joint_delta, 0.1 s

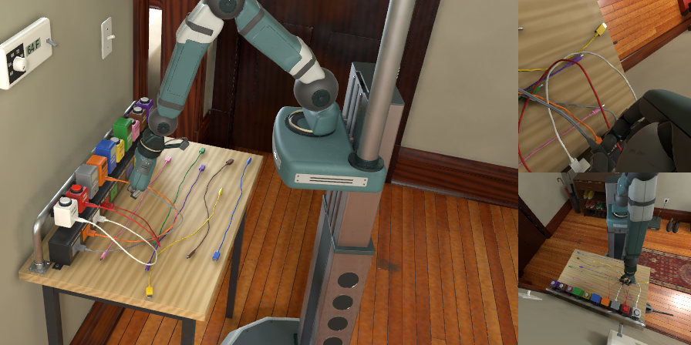R joints -7 41 122 -6 -84, 537 25 193, 31 -56 -76, 20 83 -53, 0, tips 20 35 106, 19 55 108, 7 45 63. Torso joints 856. Base. Camera 364 1462 1216, -10 -83 -55, -99 4 11

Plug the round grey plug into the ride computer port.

R528573417522464500t500509495i502490494m500500500 B500500500
